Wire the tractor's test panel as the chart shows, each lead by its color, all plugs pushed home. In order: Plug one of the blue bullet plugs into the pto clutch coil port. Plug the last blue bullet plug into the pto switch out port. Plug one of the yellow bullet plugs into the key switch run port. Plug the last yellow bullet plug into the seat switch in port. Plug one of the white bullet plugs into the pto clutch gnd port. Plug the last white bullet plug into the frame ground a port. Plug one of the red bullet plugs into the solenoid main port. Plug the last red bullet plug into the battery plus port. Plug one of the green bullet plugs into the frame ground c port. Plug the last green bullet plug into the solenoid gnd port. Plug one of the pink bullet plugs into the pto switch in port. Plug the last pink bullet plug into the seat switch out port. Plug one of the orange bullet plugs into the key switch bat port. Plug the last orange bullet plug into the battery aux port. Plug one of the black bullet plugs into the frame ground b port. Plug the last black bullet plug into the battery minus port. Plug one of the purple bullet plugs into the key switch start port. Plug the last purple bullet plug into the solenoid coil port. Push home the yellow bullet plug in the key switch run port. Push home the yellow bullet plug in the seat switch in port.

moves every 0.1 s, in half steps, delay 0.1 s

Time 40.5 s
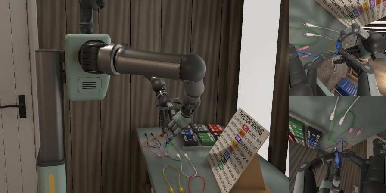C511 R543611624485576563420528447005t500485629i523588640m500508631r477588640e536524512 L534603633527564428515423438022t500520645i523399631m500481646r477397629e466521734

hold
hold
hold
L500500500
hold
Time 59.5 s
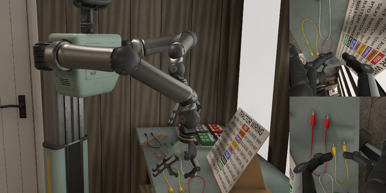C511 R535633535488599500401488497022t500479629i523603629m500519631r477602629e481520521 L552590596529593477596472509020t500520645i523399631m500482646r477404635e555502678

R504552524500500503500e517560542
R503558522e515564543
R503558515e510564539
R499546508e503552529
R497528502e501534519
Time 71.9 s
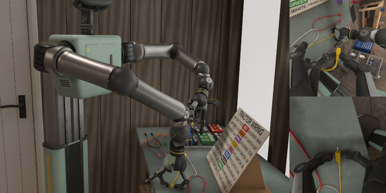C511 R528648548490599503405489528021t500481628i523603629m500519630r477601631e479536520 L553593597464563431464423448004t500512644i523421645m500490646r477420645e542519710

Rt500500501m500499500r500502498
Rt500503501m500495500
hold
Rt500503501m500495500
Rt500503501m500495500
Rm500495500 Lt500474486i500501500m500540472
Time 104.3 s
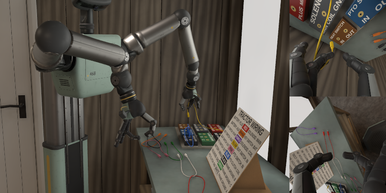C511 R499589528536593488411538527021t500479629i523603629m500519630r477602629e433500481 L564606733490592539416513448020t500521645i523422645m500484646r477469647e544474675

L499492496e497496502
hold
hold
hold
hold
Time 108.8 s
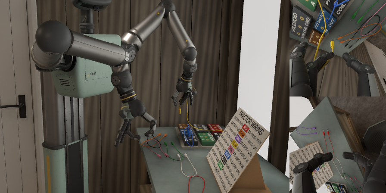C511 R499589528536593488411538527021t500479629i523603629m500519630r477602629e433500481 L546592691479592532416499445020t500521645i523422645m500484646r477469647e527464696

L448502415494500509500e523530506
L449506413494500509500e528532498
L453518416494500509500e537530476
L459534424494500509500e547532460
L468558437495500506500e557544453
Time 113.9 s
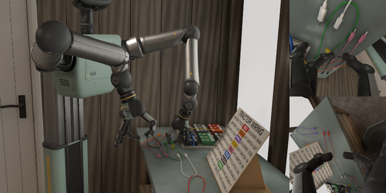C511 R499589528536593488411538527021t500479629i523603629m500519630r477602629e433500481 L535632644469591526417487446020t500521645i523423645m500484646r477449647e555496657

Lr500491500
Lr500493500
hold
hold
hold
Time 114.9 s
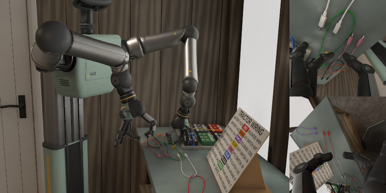C511 R499589528536593488411538527021t500479629i523603629m500519630r477602629e433500481 L537631641476596513416486448020t500521645i523423645m500484646r477436647e554495671

L510484479466500480500e480490577
L511484480466500480500e477494579
L511484480466500480500e473506587
L509484482467500481500e470514589
L509484484469500483500
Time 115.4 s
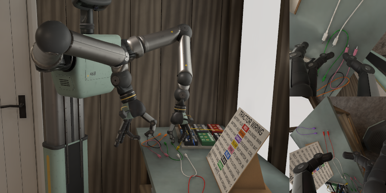C511 R499589528536593488411538527021t500479629i523603629m500519630r477602629e433500481 L541628635494598482413486452020t500521645i523423645m500484646r477436647e547495694

L507484485474500484500
L504488488479500488500
L501492492488500494500
L498496497496500498500
hold
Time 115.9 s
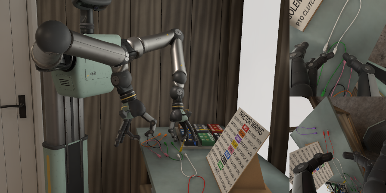C511 R499589528536593488411538527021t500479629i523603629m500519630r477602629e433500481 L543625632504593464412487455020t500521645i523423645m500484646r477436647e541500707

hold
L498498501
hold
L495496503
L493490507
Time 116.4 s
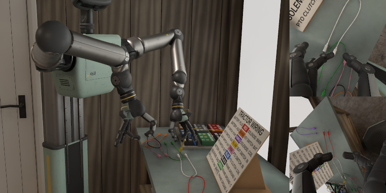C511 R499589528536593488411538527021t500479629i523603629m500519630r477602629e433500481 L543625632504593464412487455020t500521645i523423645m500484646r477436647e540500708

L487486519
L478484535
L474486543e473474524
L473494541e502442472
L474498540e536414402
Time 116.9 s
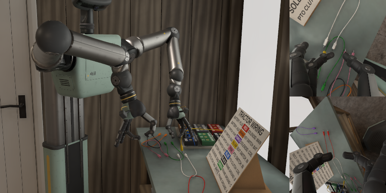C511 R499589528536593488411538527021t500479629i523603629m500519630r477602629e433500481 L538622640504593464412487455020t500521645i523423645m500484646r477436647e536492711

L476504539e560418341
L478510535e571458302
L479514526e564510305
L485518517e544540367
L491522508e524544444
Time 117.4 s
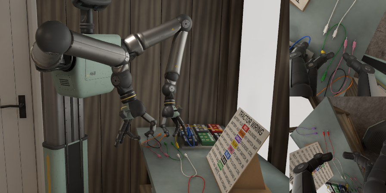C511 R499590527535593488411537527021t500479629i523603629m500519630r477602629e433500481 L533624649504594466412487455020t500521645i523423645m500484646r477436647e551485667

L495526506e516542481
L498524504e512532489
Le506516491
L499502498
hold
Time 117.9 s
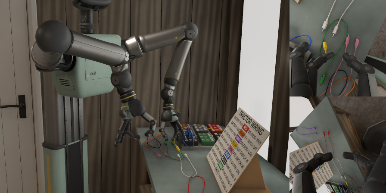C511 R499589528536593488411538527021t500479629i523603629m500519630r477602629e433500481 L533630649504593465412487454020t500521645i523423645m500484646r477436647e554492664

hold
hold
hold
L498496501
hold
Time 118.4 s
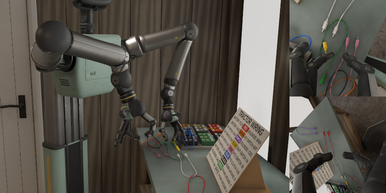C511 R499589528536593488411538527021t500479629i523603629m500519630r477602629e433500481 L532630649504593465412487454020t500521645i523423645m500484646r477436647e554492664

hold
L501476502505500504500e484458509
L507452500512500506500e464416522
L514428495515500507500e444388534
L516416489516500509500e429386542
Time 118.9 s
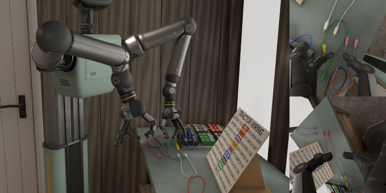C511 R499589528535593488411538527021t500479629i523603629m500519630r477602629e433500481 L534623649501595469412486454020t500521645i523423645m500484646r477436647e547477669

L519420465517500510500e434410534
L524434440517500510500e454442515
L516458421516500509500e486480488
L500480410515500507500e513510474
L481496406506500501500e529534489
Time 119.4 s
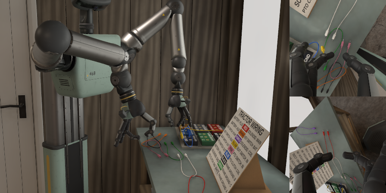C511 R499589528536593488411538527021t500479629i523603629m500519630r477602629e433500481 L538607633492599485414486452020t500521645i523423645m500484646r477436647e538464672

L465504412495500496500e537554508
L454510417488500494500e543564509
L451514419485500493500e544572496
L451516419485500493500e543574482
L453518418487500492500e541574461
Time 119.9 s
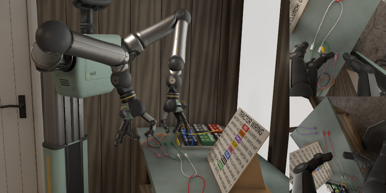C511 R499589528536593488411538527021t500479629i523603629m500519630r477602629e433500481 L529610612497597477413486453020t500521645i523423645m500484646r477436647e549481671

L455526422487500492500e534566437
L458536429487500492500e527562427
L470540457485500493500e518548449
L489534488488500494500e507522468
L500520503492500496500e502504482
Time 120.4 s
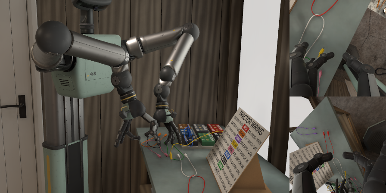C511 R499589528536593488411538527021t500479629i523603629m500519630r477602629e433500481 L520619595504594466412487454020t500521645i523423645m500484646r477435647e555495656

hold
hold
hold
hold
hold
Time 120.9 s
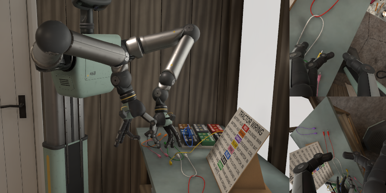C511 R499589528536593488411538527021t500479629i523603629m500519630r477602629e433499481 L520620595504593464412486454020t500521645i523423645m500484646r477435647e555495655

hold
hold
L505476504t500499500i500480488m500498500r500467486e496490522
L515452504i500479488r500468487e492476552
L525428504i500482489m500498500e482454561
L532416507i500491493r500489493e472438561
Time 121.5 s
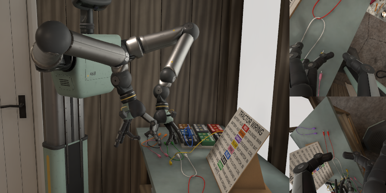C511 R499589528536593488411538527021t500479629i523603629m500519630r477602629e433500481 L523611596504593464412486454021t500521645i523404634m500482646r477406635e553489664

L547422518502492496500i500493495r500493494e469442563
L560442534503484493500r500494495e470460565
L572460547503476491500e474476567
L579470557504470488500
L578474567501466487500
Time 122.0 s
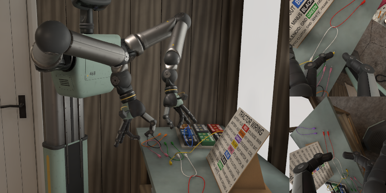C511 R499589528536593488411538527021t500479629i523603629m500519630r477602629e433499481 L538597604514593467418492443021t500520645i523397629m500482647r477398629e545479684

L575472572499464488500
L565474572499464491500
L559474571497462492500
L552476571495460493500
L546480573492458496500
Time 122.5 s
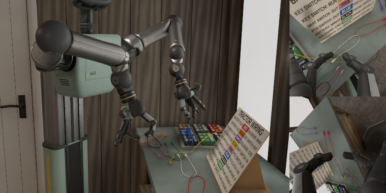C511 R499589528536593488411538527021t500479629i523603629m500519630r477602629e433500481 L558591623532591473442496419021t500520645i523397629m500482647r477397629e535484707

L535488571486454500500e455546575
L522498560481450504500e456530560
L504512527474452511500e474524535
L488522489468458517500e493538522
L477522457473472517500
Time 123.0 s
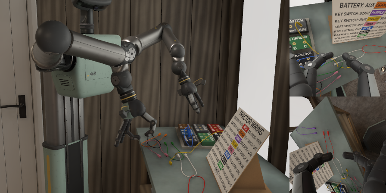C511 R499589528536593488411538527021t500479629i523603629m500519630r477602629e433500481 L564591635538588471482477404021t500520645i523397629m500482647r477397629e526494722

L472514439479486512500e531540485
L471508430482494510500e540498460
L467500418486502508500
L464492406489508505500
L464482399493514500500
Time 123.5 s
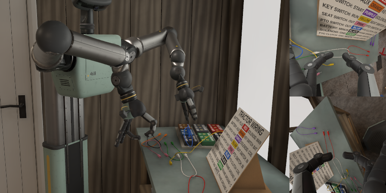C511 R499589528535593488411538527021t500479629i523603629m500519630r477602629e433500481 L557594617531586460494459409021t500520645i523397629m500482647r477397629e537492709

L463472394499520496500
L470460404507522485500
L482450418513524474500e514432366
L498450445517518469500e506458401
L516454474517512469500e502476433
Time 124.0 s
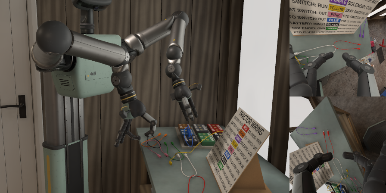C511 R499589528536593488411538527021t500479629i523603629m500519630r477602629e433499481 L551585592535584459473467409021t500520645i523397629m500482647r477397629e544474675

L517468493512506479500e498486462
hold
hold
hold
L498498501499500498500
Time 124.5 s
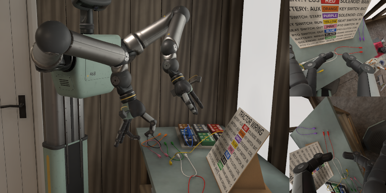C511 R499589528536593488411538527021t500479629i523603629m500519630r477602629e433500481 L554580590544582464466477409021t500520645i523397629m500482647r477397629e544472670

L498498501
L501498504500498500500
L507496510498494501500
L514492517498490501500
L519490523496488501500e493496522
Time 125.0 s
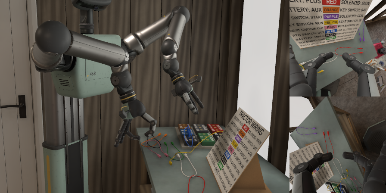C511 R499589528536593488411538527021t500479629i523603629m500519630r477602629e433500481 L556579592545582465470477408021t500520645i523397629m500482647r477397629e543472673

L522490528496486501500e492496527
L526488533494482502500e491498533
L531486537494480502500e490500538
L533486543492478503500e486500544
L534486549491474504500e483502546
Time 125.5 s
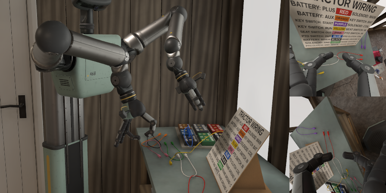C511 R499589528536593488411538527021t500479629i523603629m500519630r477602629e433500481 L563576600549581467484471405021t500520645i523397629m500482647r477397629e540471683

L534486552491472504500e483504549
L531486554491474504500e482506551
L530488557489472505500e480510555
L528490558487472506500e477514555
L524492559487472506500e476518556
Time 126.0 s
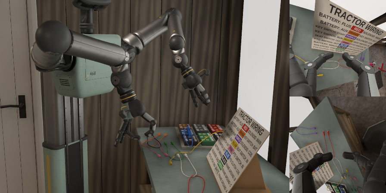C511 R499589528536593488411538527021t500479629i523603629m500519630r477602629e433500481 L573573616553580473513461409021t500520645i523397629m500482647r477397629e534474699

L520494557486472508500e476522556
L516500555486472508500e477528555
L511504551484472509500e478534552
L505510543482474510500e480540548
L498514533482476513500e483546546
